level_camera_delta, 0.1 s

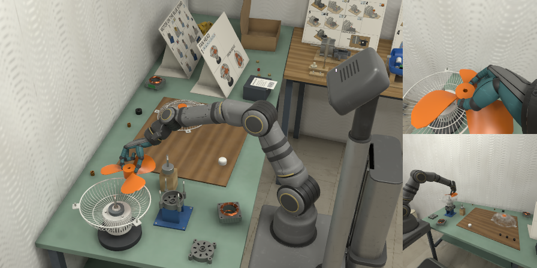R -248 1058 1267, -23 78 -58, -93 0 36, 22, tips 12 14 104, 12 60 105, 5 38 53. Base. Camera 1297, -1 59 81, 100 1 0

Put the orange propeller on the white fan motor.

R470504456499462500485t502520495i503480494m500500500 B500500500
